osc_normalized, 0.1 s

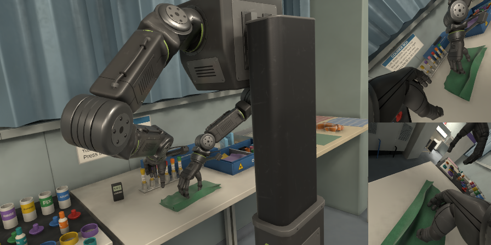R 283 3 13, 0 1 -100, 1 100 1, 52, tips 12 6 104, 18 71 105, 3 71 105, -11 72 102, -24 74 92. L 248 167 133, 13 -6 -99, -90 41 -14, 56, tips 13 -5 105, 18 -74 105, 3 -74 105, -11 -74 103, -23 -76 91. Base. Camera -464 632 473, 76 -63 -19, -65 -75 -10

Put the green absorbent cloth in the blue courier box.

[0.000, 0.000, 0.000, 0.000, 0.000, 0.000, -0.27, 0.000, 0.000, 0.000, -0.006, 0.008, 0.000, 0.000, 0.000, 0.000, 0.000, 0.000, 0.000, 0.000, 0.000, 0.000, 0.000, 0.000, 0.000, 0.000, 0.000, 0.000, -0.41, 0.000, 0.000, 0.000, 0.000, 0.000, 0.000, 0.000, 0.000, 0.000, 0.000, 0.000, 0.000, 0.000, 0.000, 0.000, 0.000, 0.000, 0.000]
